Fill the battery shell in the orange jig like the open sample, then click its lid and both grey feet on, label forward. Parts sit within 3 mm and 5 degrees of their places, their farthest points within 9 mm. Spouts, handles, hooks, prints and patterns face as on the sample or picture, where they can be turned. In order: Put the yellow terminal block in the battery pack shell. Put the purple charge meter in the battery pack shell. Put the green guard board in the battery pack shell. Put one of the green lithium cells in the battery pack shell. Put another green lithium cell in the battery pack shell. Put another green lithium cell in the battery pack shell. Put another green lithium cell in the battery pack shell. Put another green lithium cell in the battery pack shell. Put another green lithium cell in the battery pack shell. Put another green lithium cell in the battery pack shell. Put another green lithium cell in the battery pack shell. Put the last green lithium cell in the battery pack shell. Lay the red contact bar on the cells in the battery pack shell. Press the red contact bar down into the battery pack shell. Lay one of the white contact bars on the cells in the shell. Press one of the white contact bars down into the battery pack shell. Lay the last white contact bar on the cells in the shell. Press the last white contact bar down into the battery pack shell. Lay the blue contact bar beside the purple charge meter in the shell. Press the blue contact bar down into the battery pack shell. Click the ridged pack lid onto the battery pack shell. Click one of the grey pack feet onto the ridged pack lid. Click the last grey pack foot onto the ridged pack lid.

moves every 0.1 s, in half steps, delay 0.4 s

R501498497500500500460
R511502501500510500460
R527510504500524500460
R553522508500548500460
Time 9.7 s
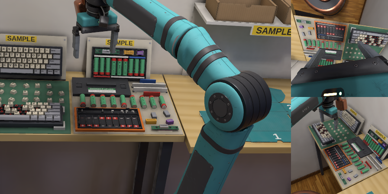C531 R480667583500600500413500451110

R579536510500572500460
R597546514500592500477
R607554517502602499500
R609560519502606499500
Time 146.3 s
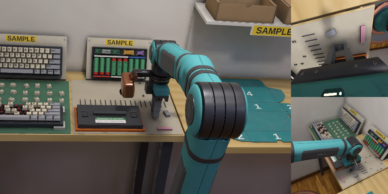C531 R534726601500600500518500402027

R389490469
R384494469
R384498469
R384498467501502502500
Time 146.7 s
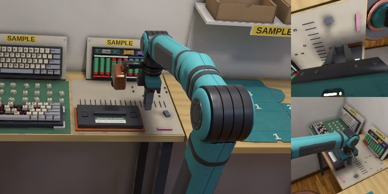C531 R524718599501600500518500402027

R384500469
R387500470
R394502472499502503500
R414502476
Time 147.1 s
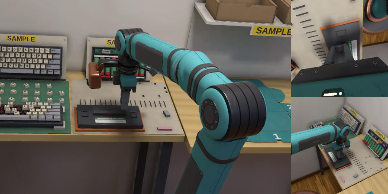C531 R504717594501600500517500401027

R437504483
R467508490
R487512494
R499512496
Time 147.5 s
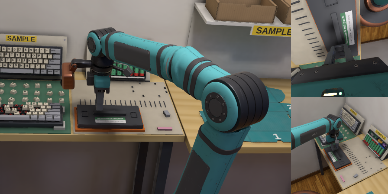C531 R484717589501600501516501401027

R501510497
hold
hold
hold
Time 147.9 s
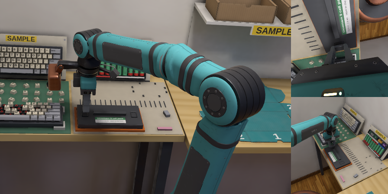C531 R476719586500600500516500401027

R503500501
R503504501
R503506501
R502508499
R501510497
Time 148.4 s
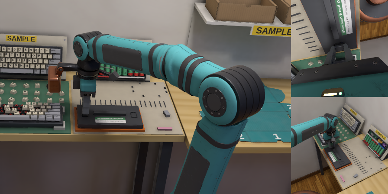C531 R476720586500600500515500401027

R501514497
R501518497
R501526497
R502526499
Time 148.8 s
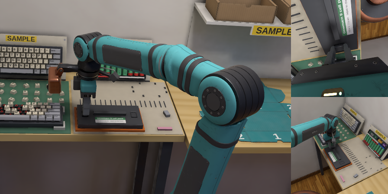C531 R476721587500600500515500401027

hold
hold
R501514497
R501504497
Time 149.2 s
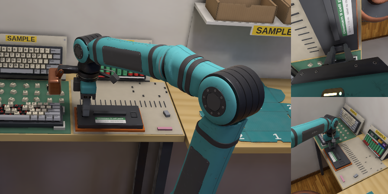C531 R476722587500600500515501401027

R501498497
R501494497
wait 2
R501494497500500500511
hold
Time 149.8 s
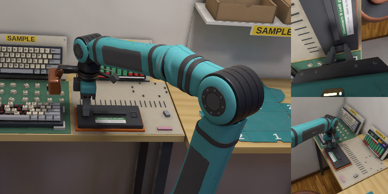C531 R476722587500600500515500401027

hold
hold
R502496499
R502482499
R504468501
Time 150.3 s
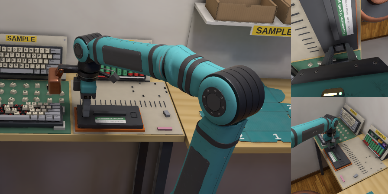C531 R476722586500600500515500401038

R516466503500498500500
R537476509
R564486517500494500500
R590490523500492500500
R606492528500492500500
